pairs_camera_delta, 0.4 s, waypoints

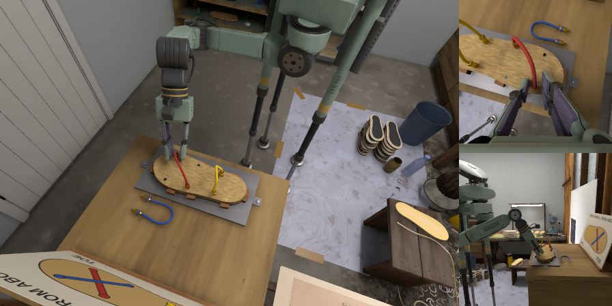R -144 -3 648, -7 91 42, -100 -7 -1, 24. Camera 1438, 5 -56 -82

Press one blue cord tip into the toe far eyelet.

position x=-1 y=-27 z=-32 rotation rx=-0.1 ry=-2.2 rz=+1.8
